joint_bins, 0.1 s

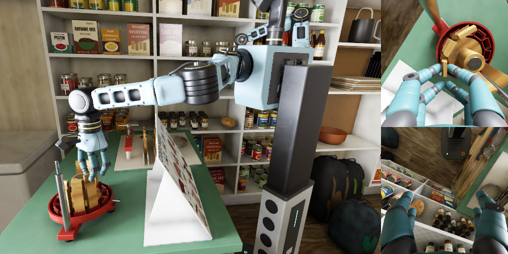R joints -20 147 35 122 -43 66 139, 375 -166 358, 0 0 -100, 0 100 0, 112, tips 19 -66 131, 19 66 131, -19 66 131, -19 -66 131. L joints 99 129 -107 85 -96 81 -28, 123 691 159, -1 0 -100, 97 24 -1, 6, tips 19 11 131, 19 -11 131, -19 -7 130, -19 8 130. Torso joints 878. Base. Camera -519 825 507, 76 -57 -31, -59 -81 3

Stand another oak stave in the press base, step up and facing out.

128 128 128 128 128 128 128 255 128 128 128 128 128 128 128 128 128 128 128 128 128 128 127 128 128 127 128 0 128 128 128 128 128 128 128 129 128 128 128 128 128 128 128 128
